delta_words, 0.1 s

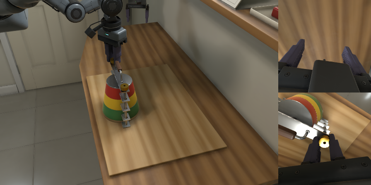R -93 481 828, 0 100 0, -80 0 59, 24. L -8 555 1394, 0 100 0, 99 0 -11, 94. Base. Camera 673, 0 61 79, 100 0 0

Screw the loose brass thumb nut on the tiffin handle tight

R right 0 cw 16 open 15 L up 1 B500500500
